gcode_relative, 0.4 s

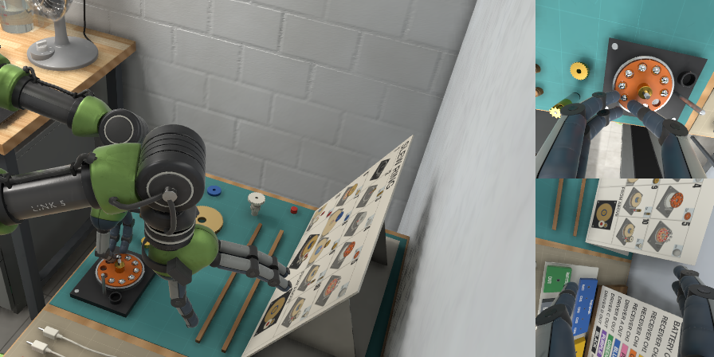R 639 -48 234, 59 19 -78, 75 23 62, 126, tips 0 -75 146, 12 74 147, -12 74 147. L 366 146 38, 0 0 -100, 0 -100 0, 7, tips 0 12 146, 12 -15 147, -12 -9 146. Camera 736 -551 854, -11 77 -62, 97 23 11

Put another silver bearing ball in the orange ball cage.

T2 G91 G1 X0.0 Y0.8 Z4.6 A0.0 B0.0 C0.0 S18.2
T2 M100 (thumb) 0.0 5.5 -0.2
T2 M100 (index) 0.0 0.2 -0.1
T2 M100 (middle) 0.0 -4.1 0.9
